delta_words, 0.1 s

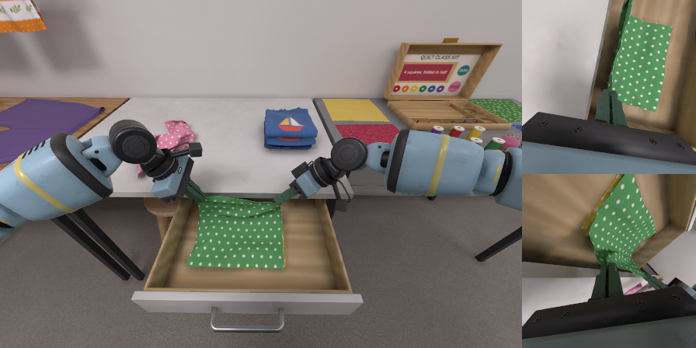R 52 406 352, -67 74 6, -47 -37 -80, 2. L -160 395 349, 39 91 13, -2 15 -99, 2. Base. Head 0 42. Camera 1200, 0 67 74, 100 0 0

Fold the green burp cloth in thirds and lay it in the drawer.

R down 3 near 14 ccw 1 tipright 1 close 1 L left 1 down 3 near 19 tipaway 1 close 2 B500500500
